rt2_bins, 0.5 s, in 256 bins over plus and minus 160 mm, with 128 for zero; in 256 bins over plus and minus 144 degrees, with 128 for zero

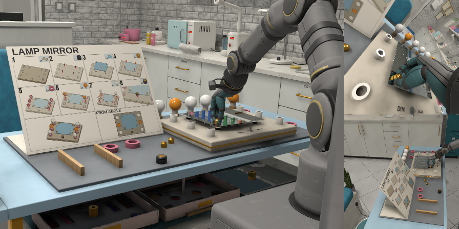R 592 -180 911, 0 0 -100, 95 -32 0, 10, tips 13 29 104, 20 52 105, 5 51 105. Base. Camera -365 647 1234, 80 -55 -24, -56 -83 4

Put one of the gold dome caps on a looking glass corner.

0 128 128 133 128 128 128 206 127 118 131 129 134 129 128 134 130 128 128 128
